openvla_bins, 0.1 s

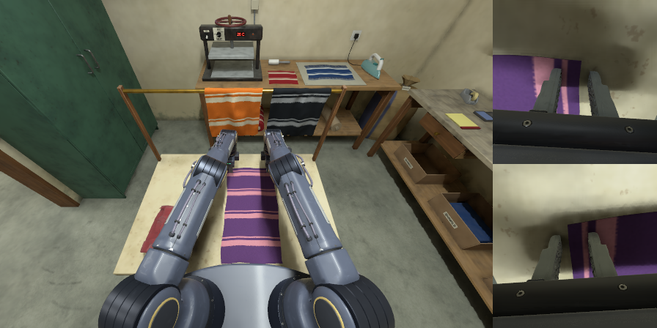R 118 20 1003, 0 64 77, 0 77 -64, 30. L -83 21 1003, -1 64 77, 0 -77 64, 30. Base. Head 0 50. Camera 1599, 0 -64 -77

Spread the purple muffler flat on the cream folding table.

128 129 128 128 128 128 55 128 129 128 128 129 127 55 128 128 128 128 128
